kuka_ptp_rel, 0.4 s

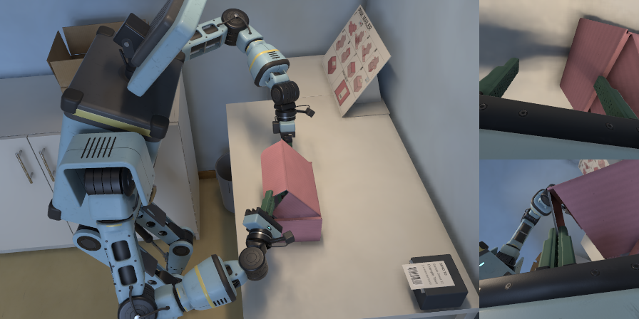R joints 25 31 -16 109 127 -53 -29, 425 -110 188, 21 96 19, 57 4 -82, 2. L joints 115 47 -113 105 97 -49 57, 483 169 92, 4 -38 -93, 7 -92 38, 110. Torso joints 439. Base. Camera 429 -1000 1172, -7 72 -69, 100 4 -5

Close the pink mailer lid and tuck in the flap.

R: PTP_REL {A1 1.53, A2 0.77, A3 -0.68, A4 0.42, A5 -0.16, A6 1.47, A7 3.02}
R: GRIP(0.0)
L: PTP_REL {A1 0.16, A2 0.07, A3 0.05, A4 0.10, A5 0.02, A6 -0.09, A7 0.03}
L: GRIP(109.7)
